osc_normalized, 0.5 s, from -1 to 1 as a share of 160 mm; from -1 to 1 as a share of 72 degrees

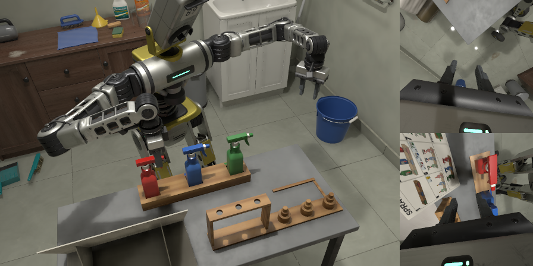R 326 -237 298, 0 0 -100, -95 31 0, 44. L 369 410 279, 0 0 -100, -94 -33 0, 44. Base. Camera 1077 -529 1101, -64 39 -67, 57 82 -6

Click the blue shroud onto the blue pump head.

done
